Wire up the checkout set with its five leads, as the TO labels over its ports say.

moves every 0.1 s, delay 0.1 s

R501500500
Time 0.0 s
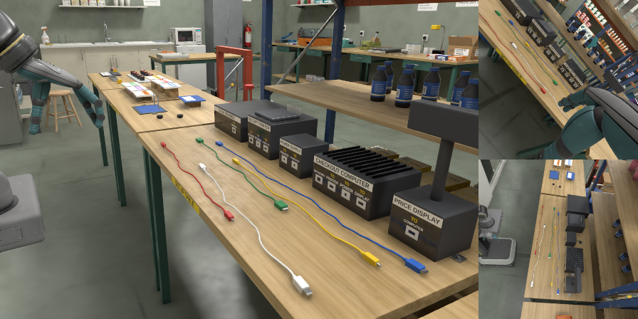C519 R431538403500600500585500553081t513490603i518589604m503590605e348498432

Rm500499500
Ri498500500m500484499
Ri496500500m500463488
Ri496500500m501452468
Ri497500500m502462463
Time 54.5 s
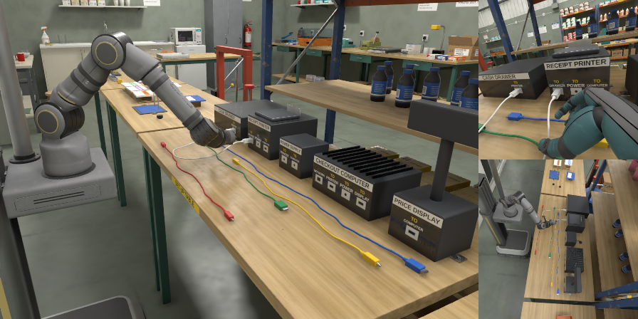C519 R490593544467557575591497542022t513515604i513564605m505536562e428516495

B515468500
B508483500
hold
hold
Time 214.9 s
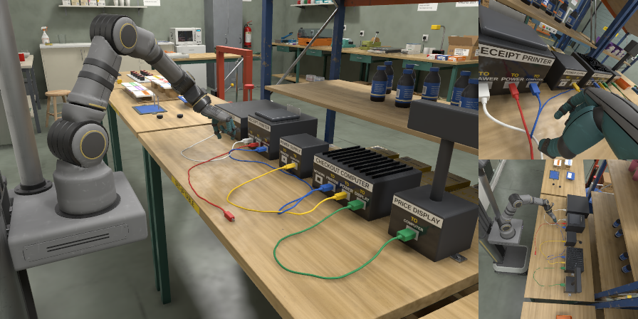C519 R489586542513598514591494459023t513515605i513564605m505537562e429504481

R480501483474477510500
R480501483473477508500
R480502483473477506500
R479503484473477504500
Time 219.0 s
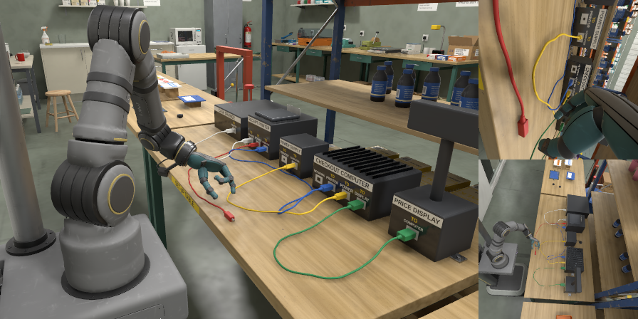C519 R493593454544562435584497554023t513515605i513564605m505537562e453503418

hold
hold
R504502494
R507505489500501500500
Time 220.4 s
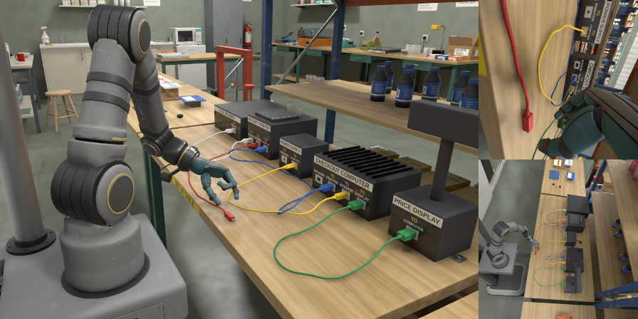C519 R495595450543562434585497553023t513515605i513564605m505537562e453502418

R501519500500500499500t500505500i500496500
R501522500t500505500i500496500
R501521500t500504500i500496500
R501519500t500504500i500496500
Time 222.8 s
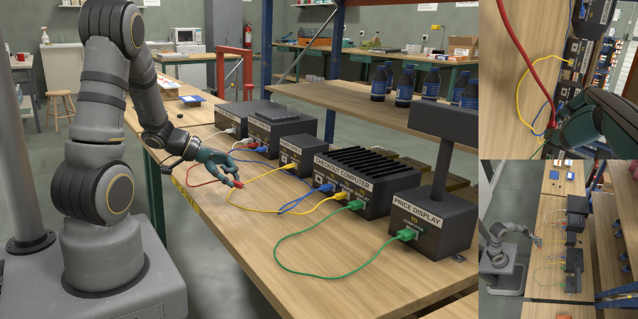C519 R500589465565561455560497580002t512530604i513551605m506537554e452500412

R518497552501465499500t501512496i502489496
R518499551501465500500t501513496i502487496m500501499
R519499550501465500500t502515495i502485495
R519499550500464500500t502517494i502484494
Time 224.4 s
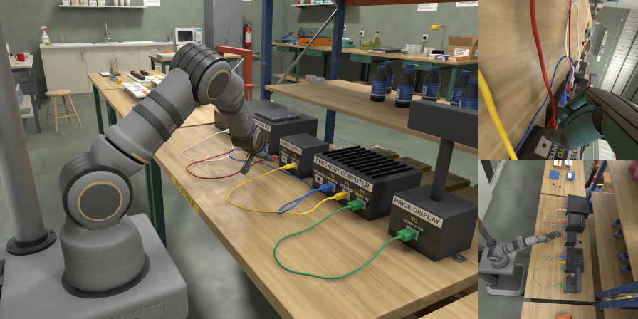C519 R525596519568561541451496587001t512530604i513550605m506538553e488520418

R505504502501499500500t502507498i501493498
hold
R501500499t501507498
hold
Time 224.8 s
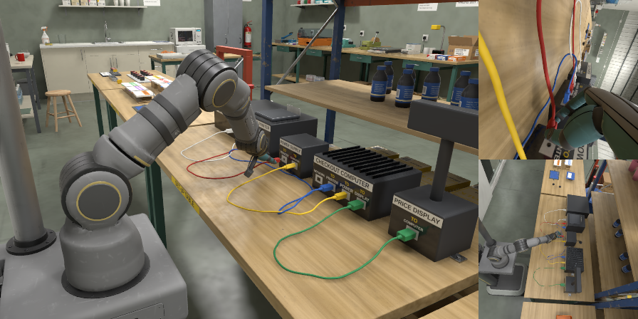C519 R526598520568561542451495587002t513530604i513551605m506538553e490522418

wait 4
R499499500
hold
hold
hold
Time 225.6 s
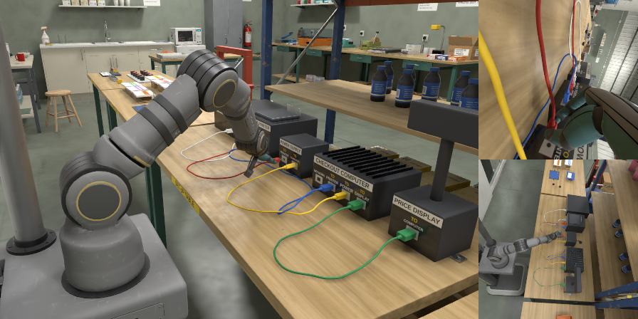C519 R526598520568561542451495587002t513530604i513551605m506538553e489522418

hold
R502500499500501501500
R504500499499503502500
R505500500
R505499501
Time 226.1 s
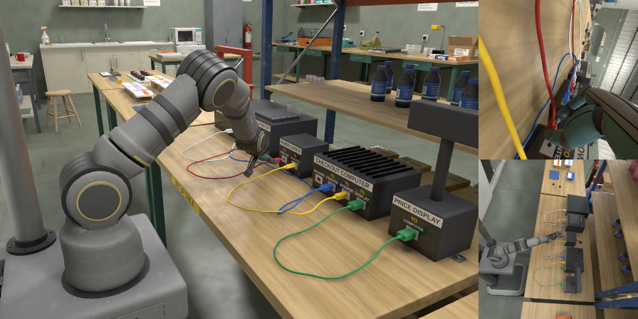C519 R527598520567562540452495588002t513530604i513551605m506538553e489522418

R505499502
R505500501
R505500501
R505500501
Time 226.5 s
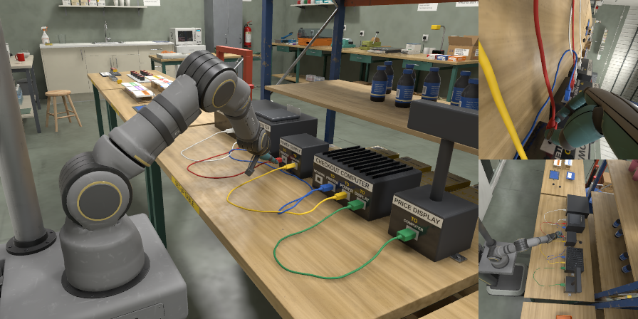C519 R528598520568562539453495588002t513530604i513551605m506538553e490523419

R505499501
R505499502
R506499502
R506499502t501509497i502490496
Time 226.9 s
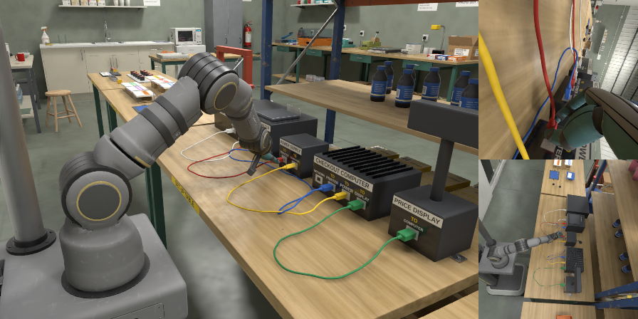C519 R529598521567562539453495588002t513530604i513551605m506538553e490523419

Rt501511496i502488495
Rt501513495i502487495
Rt500515495i502486495
Rt500517494i502484494
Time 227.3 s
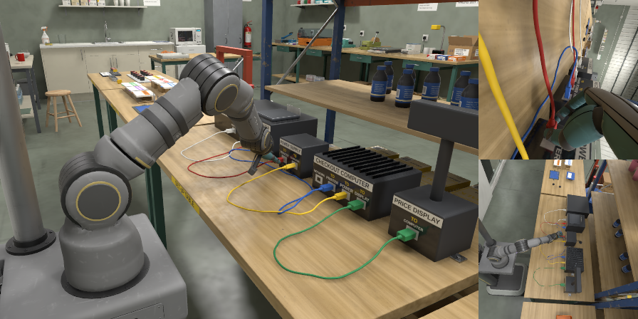C519 R529598521567562539453495588002t514530604i514550605m506538553e491524419

R503500500t500518493i502483493
hold
hold
R505500501
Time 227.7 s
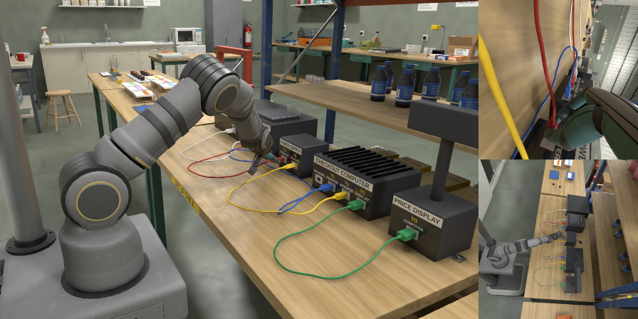C519 R529598521567562539453495588001t513530604i513550605m506538553e491524419

R506500501t502523490i505477489
R508500502t502525489i505475488
R509500502t502525488
R510500502
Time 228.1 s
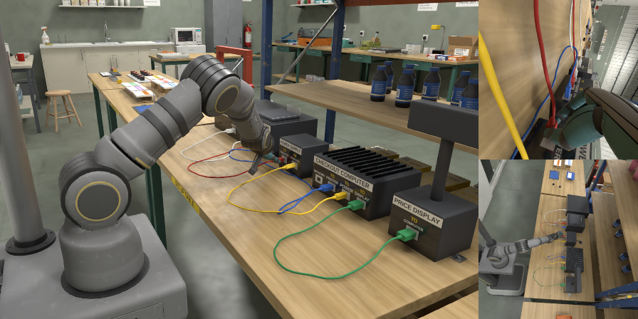C519 R530598522567563539453495588001t514530604i513549605m506538553e491525419

R510500502
R509499502
hold
hold
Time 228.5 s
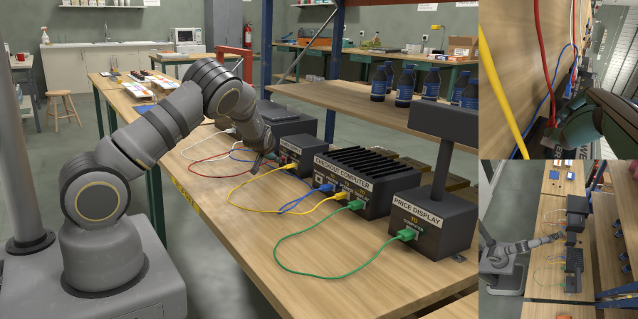C519 R531598522567563539453495588000t515531604i513550605m506538553e492526419

R507500501
Rt500524488i505475487
hold
Rt499519492i503480491
R504500500t500507498i501493498
R501500499t500499500i499501500
R500501499i498501500
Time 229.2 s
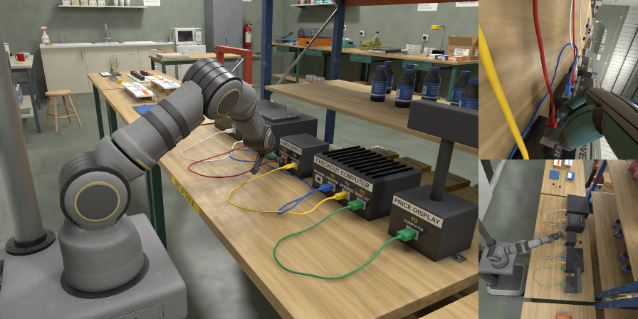C519 R531597522567562540453495588002t515530604i515550605m506538553e492525419

R500500499t500498500i499502500
Rt500498500i500502500
Rt500493500i500505500m500500501
Rt499491500i499509500m500499504
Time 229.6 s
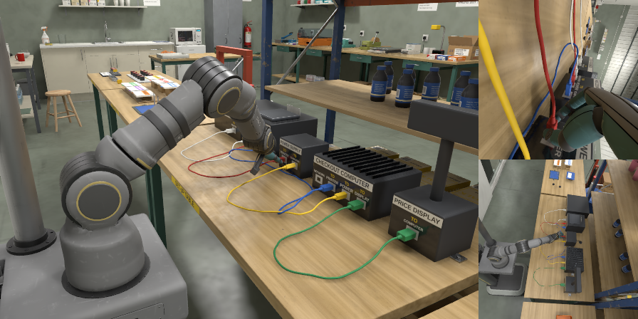C519 R531598522568562539453495588006t515528604i514553605m506538553e491525419

Ri499506500m500500505
Rm500500505
R499499499t499498500m499500505
R494493496t499493500i500505500
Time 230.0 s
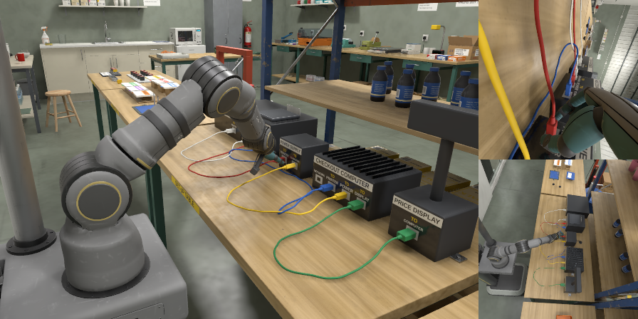C519 R531598522568562539453495588017t514520604i513560605m506538558e491525419

R487485493t499488500i500511500
R477474488t499483500i500516500m500500501
R467465483t500485500i500514500m500500501
R455458477m500499502
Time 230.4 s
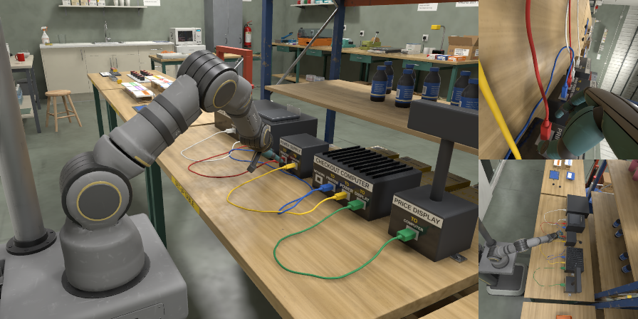C519 R527593520568562539453495588035t512507604i513572606m505537561e487518417

R445455471
R440456469
R440460468
R447467471
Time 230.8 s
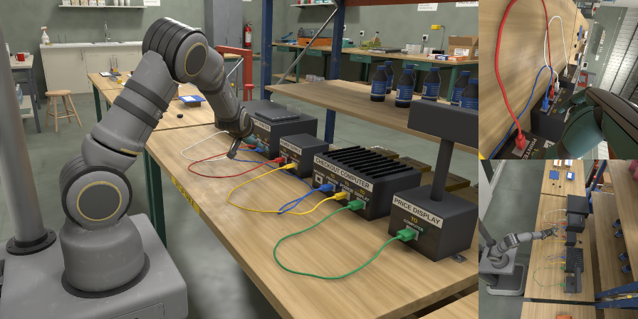C519 R511580512568562540453495588045t513500604i513578605m505536563e471504409

R455473475
R464479480
R473484485
R482490491
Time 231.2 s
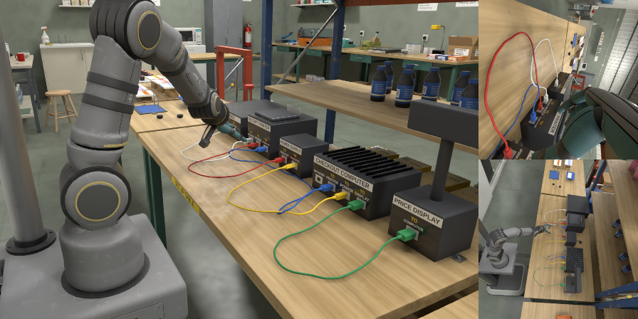C519 R497572504568562540453495588045t513500604i513578605m505536563e457498401

R491494495
hold
hold
hold
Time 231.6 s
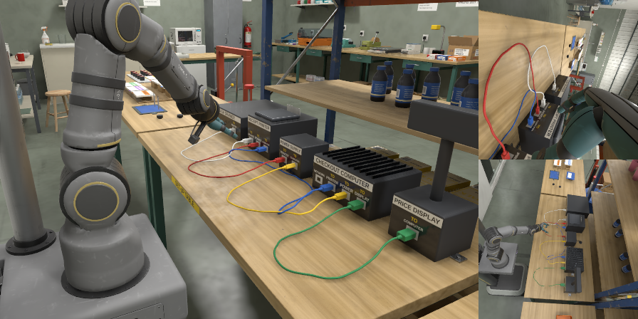C519 R494570503568562539453495588045t513500604i513578605m505536563e454497400

hold
hold
hold
hold
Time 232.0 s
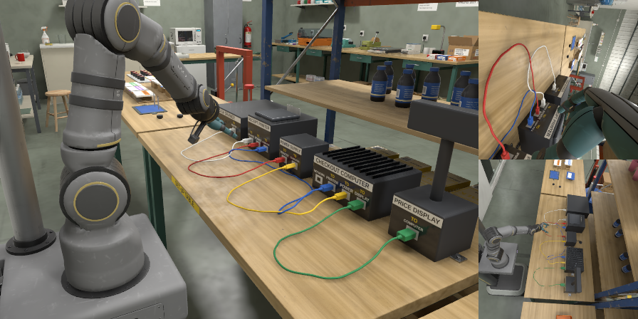C519 R494570503568562539453495588045t513500604i513578605m505536563e454497400

hold
hold
hold
hold
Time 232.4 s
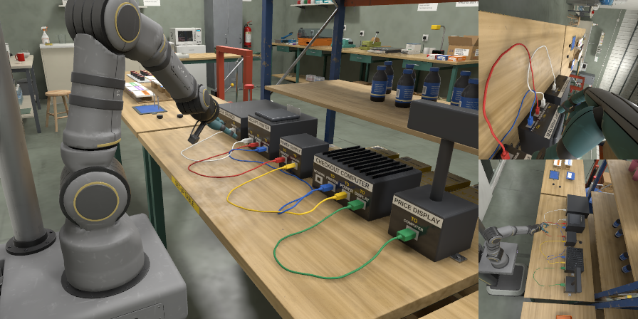C519 R494570503568562539453495588045t513500604i513578605m505536563e454497400

done
